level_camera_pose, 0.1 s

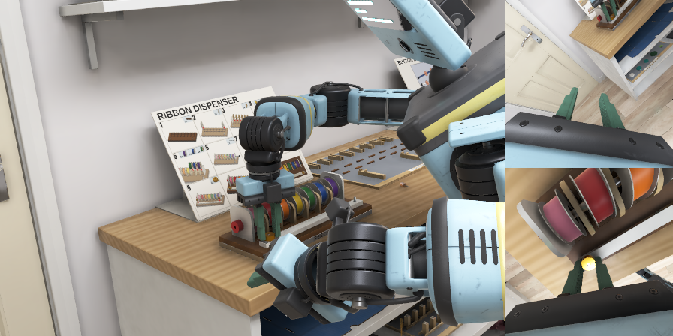R -5 468 1141, -1 100 -1, 93 1 38, 23. L -7 376 713, -46 50 73, 71 71 -4, 40. Base. Camera 523, -2 28 96, 100 8 0
R499617535499600499593501538023 L498594428454550573571571496040 B500500500

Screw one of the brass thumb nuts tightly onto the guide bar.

R498617535499600500600501491012
